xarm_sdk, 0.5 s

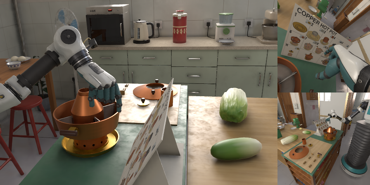R 499 -458 233, -1 2 -100, 42 -91 -3, 55, tips 15 -1 125, 15 95 125, 7 43 74, -10 40 66, -22 39 60. Base. Camera 89 -1122 567, 59 72 -36, 76 -65 -4
arm.set_servo_cartesian([498.8, -457.6, 233.1, -178.5, -0.1, 24.8])
arm.set_gripper_position(487)
arm.move_thumb(15.1, -1.1, 124.5)
arm.move_index(14.8, 94.5, 125.4)
arm.move_middle(6.7, 43.4, 73.6)
arm.move_ring(-9.8, 40.3, 65.8)
arm.move_little(-21.6, 39.1, 59.8)
base.move(0.0, 0.0, 0.0)

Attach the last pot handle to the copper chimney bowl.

arm.set_servo_cartesian([495.9, -458.1, 234.5, -178.6, -0.3, 24.8])
arm.set_gripper_position(486)
arm.move_index(14.8, 94.6, 125.4)
arm.move_middle(6.7, 43.4, 73.7)
arm.move_ring(-9.8, 40.4, 65.7)
arm.move_little(-20.9, 39.0, 59.3)
base.move(30.5, 15.5, 3.7)
